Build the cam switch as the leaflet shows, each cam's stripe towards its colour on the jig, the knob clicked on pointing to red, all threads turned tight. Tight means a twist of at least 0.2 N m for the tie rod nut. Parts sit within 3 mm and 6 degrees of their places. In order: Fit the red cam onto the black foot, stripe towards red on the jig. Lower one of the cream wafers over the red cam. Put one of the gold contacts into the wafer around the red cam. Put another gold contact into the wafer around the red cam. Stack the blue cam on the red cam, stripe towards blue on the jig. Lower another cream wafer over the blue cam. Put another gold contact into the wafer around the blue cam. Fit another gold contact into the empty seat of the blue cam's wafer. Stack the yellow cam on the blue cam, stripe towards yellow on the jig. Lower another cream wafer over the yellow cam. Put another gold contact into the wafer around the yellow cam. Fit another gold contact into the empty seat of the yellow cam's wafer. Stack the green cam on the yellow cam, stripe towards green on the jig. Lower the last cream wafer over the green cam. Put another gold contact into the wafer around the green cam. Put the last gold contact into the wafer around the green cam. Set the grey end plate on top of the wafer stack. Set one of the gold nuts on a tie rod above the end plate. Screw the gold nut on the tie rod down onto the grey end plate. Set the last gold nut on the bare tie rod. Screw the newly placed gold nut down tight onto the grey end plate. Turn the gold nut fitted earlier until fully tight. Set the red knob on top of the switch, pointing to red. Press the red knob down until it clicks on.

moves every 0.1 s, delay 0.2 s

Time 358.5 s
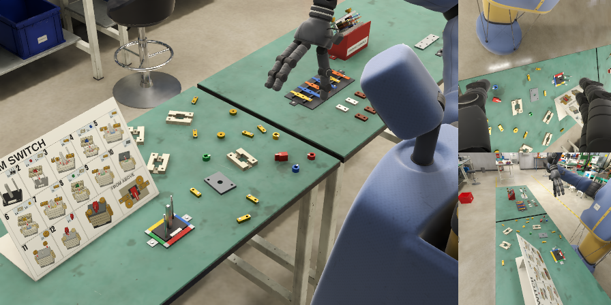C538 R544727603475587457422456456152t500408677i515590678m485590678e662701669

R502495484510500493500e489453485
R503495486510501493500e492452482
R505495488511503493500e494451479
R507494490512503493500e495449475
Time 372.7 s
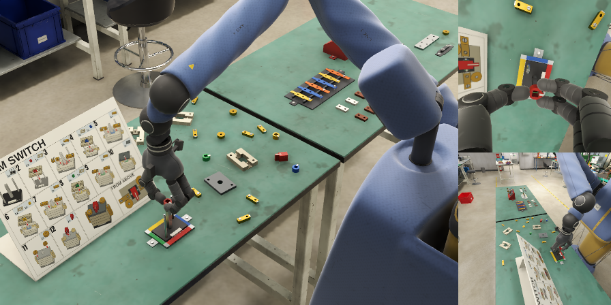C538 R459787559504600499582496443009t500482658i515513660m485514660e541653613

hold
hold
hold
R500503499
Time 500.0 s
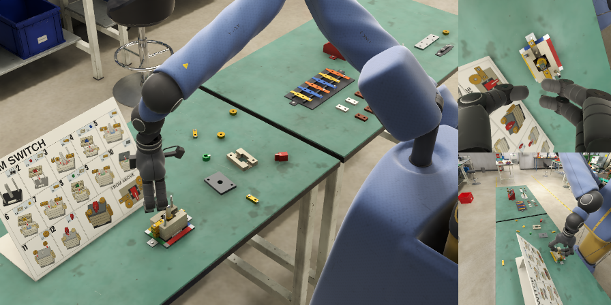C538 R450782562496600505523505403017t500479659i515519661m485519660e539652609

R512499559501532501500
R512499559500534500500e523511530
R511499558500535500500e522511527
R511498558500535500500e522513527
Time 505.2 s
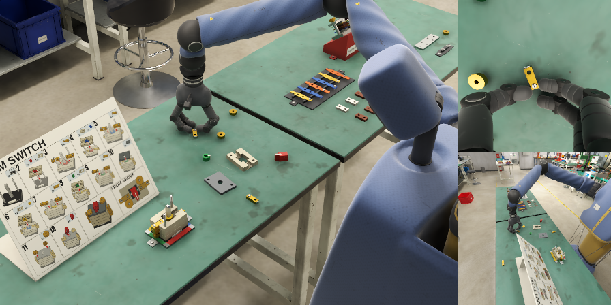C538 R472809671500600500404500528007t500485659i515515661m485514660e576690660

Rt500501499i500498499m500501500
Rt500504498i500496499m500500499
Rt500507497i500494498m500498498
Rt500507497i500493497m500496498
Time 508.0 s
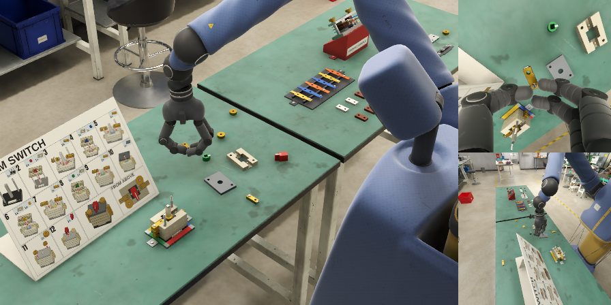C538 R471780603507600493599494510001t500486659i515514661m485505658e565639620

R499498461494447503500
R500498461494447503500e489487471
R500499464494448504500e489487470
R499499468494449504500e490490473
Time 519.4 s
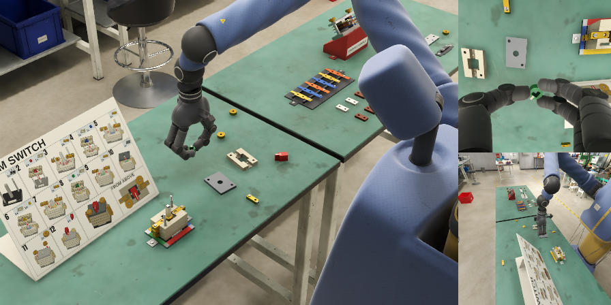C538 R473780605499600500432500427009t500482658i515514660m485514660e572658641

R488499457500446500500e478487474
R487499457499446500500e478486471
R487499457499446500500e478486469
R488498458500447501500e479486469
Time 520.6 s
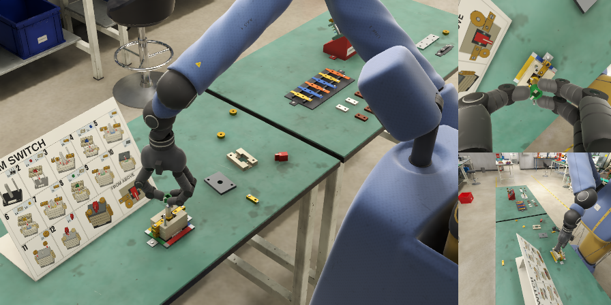C538 R459783559501600500599499485009t500482658i515514660m485514660e546640602

R500499499
hold
hold
hold
hold
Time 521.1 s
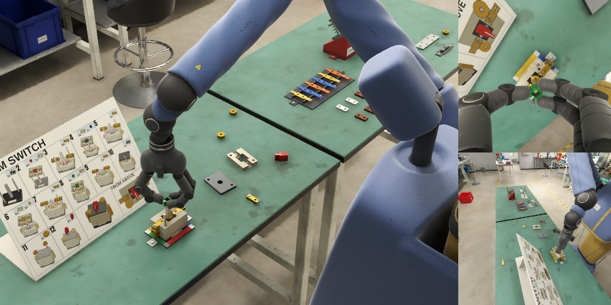C538 R459784559500600500600500490009t500482658i515514660m485514660e545640602

R501500499
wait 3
R500500499499500499500
R500502499499500496500
R500504499499499496500
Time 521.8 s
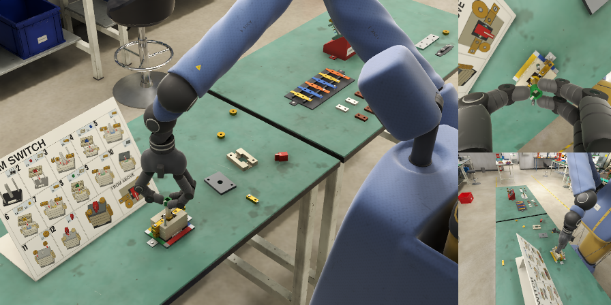C538 R459784559500600500600500490009t500482658i515514660m485514660e545640602

R499505498
R500505498500500499500
R501504498
R501504499
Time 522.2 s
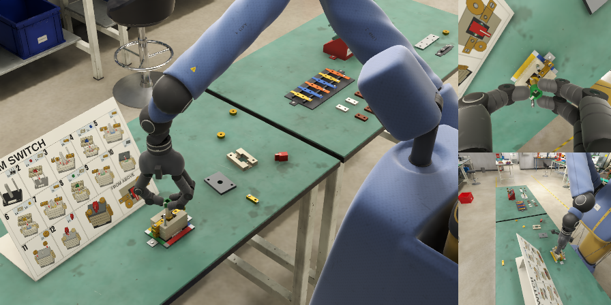C538 R459786559504600498600496491009t500482658i515514660m485514660e543642602

R500505499
R500505499
R500505498
R500504498
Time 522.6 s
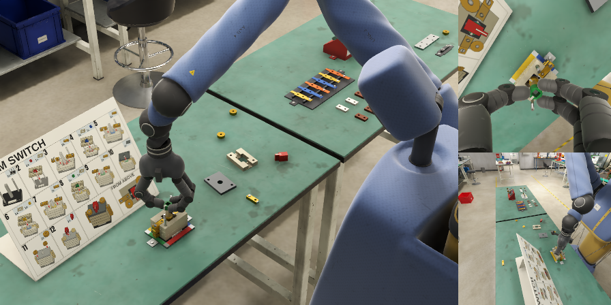C538 R459788559505600498599495491009t500482658i515514660m485514660e542643602

R500504499
R500504499
R500505499
R501505499
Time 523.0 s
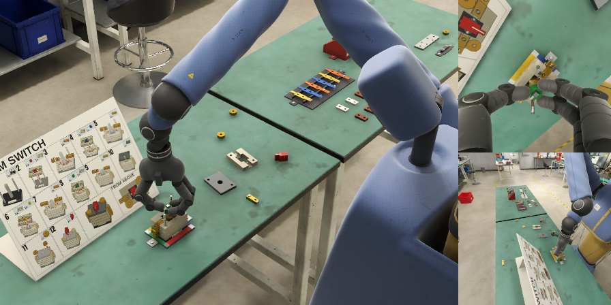C538 R459791559505600498599495491009t500482658i515514660m485514660e541645602

R501505499
R500504499
R500504499
R500504499
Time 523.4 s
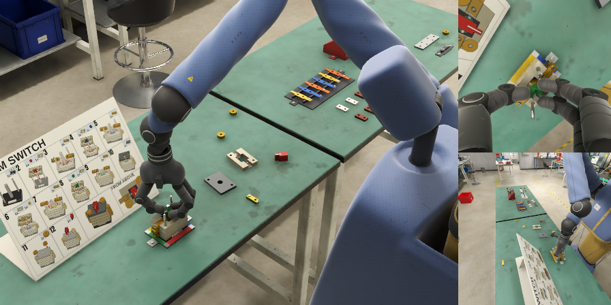C538 R459793559505600498599495491009t500482658i515514660m485514660e540646603

hold
hold
Rt500504499i500495497m500494497
hold
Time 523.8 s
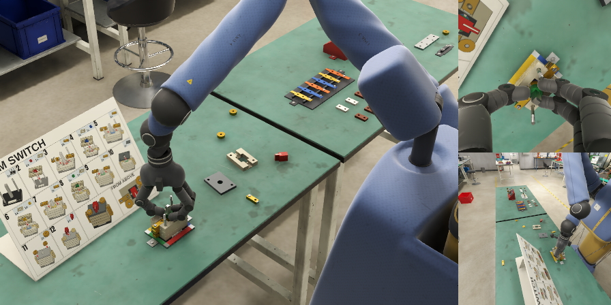C538 R459795559505600498599495491009t500482658i515514660m485514660e539647603

Rt500502499i500497498m500497498
Rt500501500i500499500m500499500
Rt500499500i500502500m500502500
Rt500498500i500503500m500503500
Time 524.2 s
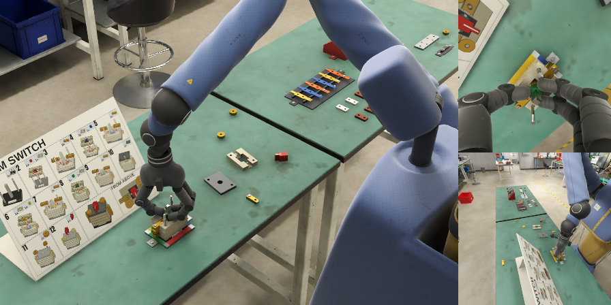C538 R459795559505600498599495491009t500482659i515514660m485514660e539647603

Rt500496500i500504500m500504500
Rt500493500i500509500m500508500
Rt500486500i500516500m500515500
Rt500483506i500522509m500522509
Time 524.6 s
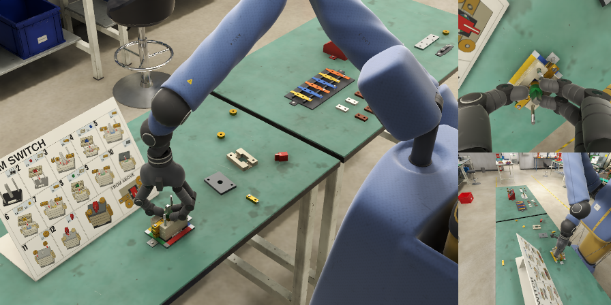C538 R459795559505600498599495491016t500479659i515517660m485518660e539647603

Rt500485509
Rt500487509
Rt500489506i500508504m500506503
Rt500490503i500507503m500501500
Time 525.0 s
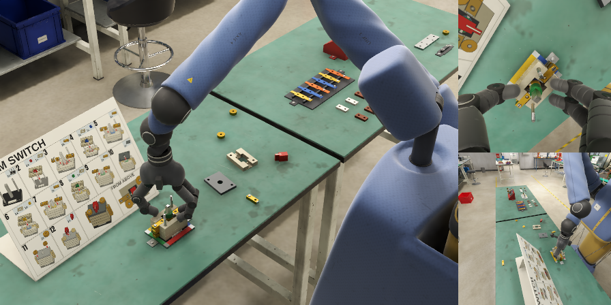C538 R459794559504600499599496491049t500465663i515535667m485538668e539647603

Rt500491502i500508503
Rt500493500
R500505498t500494500i500508503
R501504498t500495500
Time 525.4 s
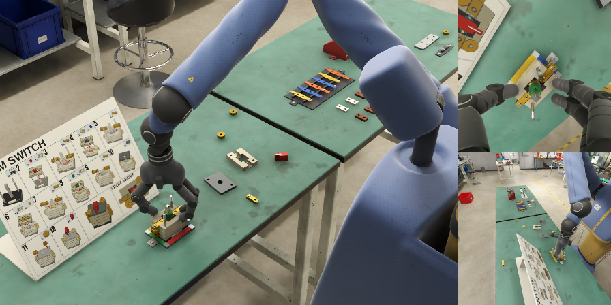C538 R459793559504600499599496491055t500462664i515538668m485540669e539646603

R501501498t500497500i500508503
R501494498t500499500e502497499
R501483499t500500501e507490498
R501469499t500501503i500501500e513484497
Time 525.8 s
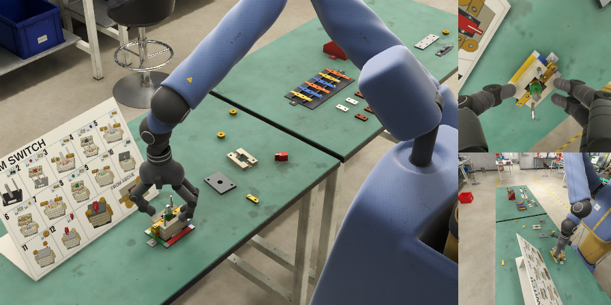C538 R459793559505600499599495491061t500458663i515542670m485540669e539646602

R502465501500502500500t500500504i500496498
R506473506500506500500i500495498
R511483516500514500500
R519493528500524499500
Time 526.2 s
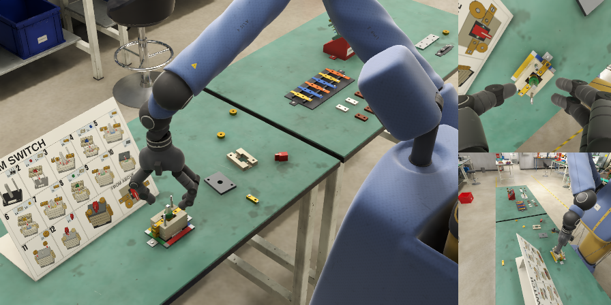C538 R460781560504600499599495488062t500458667i515544670m485540669e545640601

R527498539501533499500i500499500e528507538
R532499546501541499500e535509543
R534499549501546499500e539511545
R535499550501548498500e541513545
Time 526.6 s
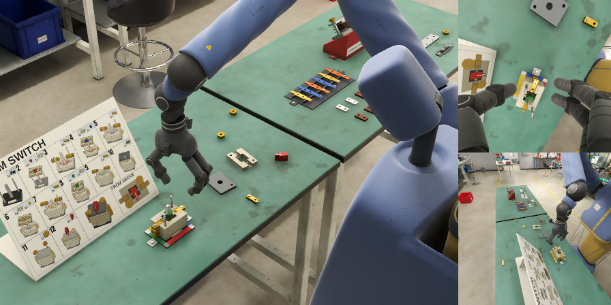C538 R469779574504600497587495450060t500458667i515541669m485540669e555640613

R535500550501549498500e542514542
R534500550502550498500e543515538
R534504550503550499500e543517535
R534511550503551499500e541520534
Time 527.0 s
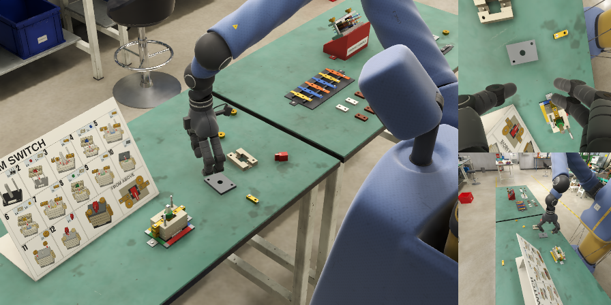C538 R484779596502600495532495405060t500458667i515541669m485540669e574645632

R534520549502550499500e537525533
R534531548502549499500e533530532
R530537542503544499500e526532529
R523536533503534499500e517530523
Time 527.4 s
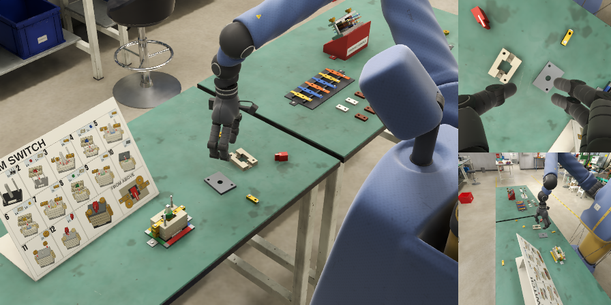C538 R499786618500600497458497409060t500458667i515541669m485540669e593653647

R515529521502523500500e510524516
R508519510501512500500
R503510503501504500500
R500503499
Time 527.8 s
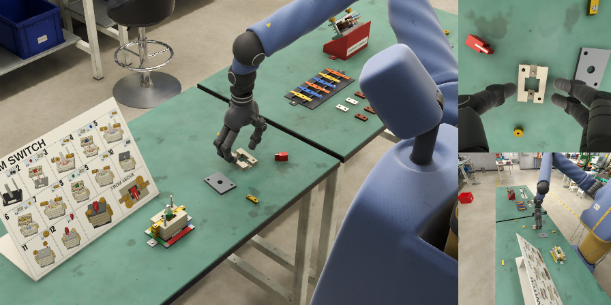C538 R508800631500600499422499438060t500458667i515541669m485540669e602665657

hold
hold
hold
R500500499
R499502499
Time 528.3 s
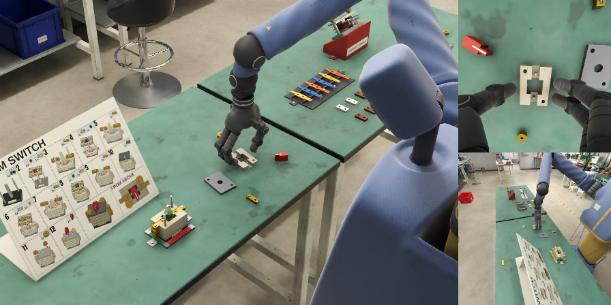C538 R509802632500600500421500439060t500458667i515541669m485540669e603667658

R499504499501501500500
R499504499
R500504498
R500505498e500512506
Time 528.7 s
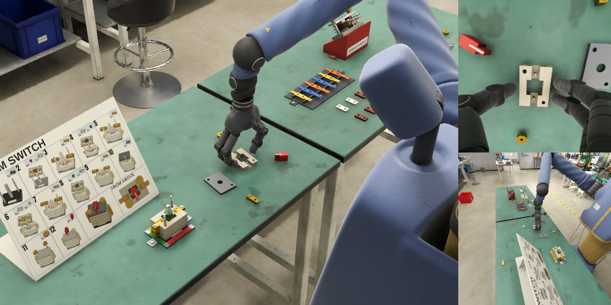C538 R508804632500600500421500439060t500458667i515541669m485540669e602668658

R500505499e502516508
R500504499e502517508
R500502499e502513506
R500499499e500498499
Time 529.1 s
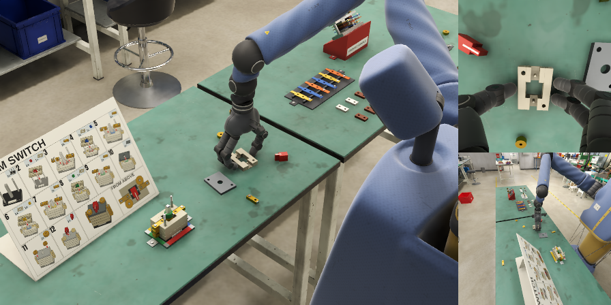C538 R508806632500600500421500439060t500458667i515541669m485540669e602671660

R500498499e499495498
hold
hold
hold
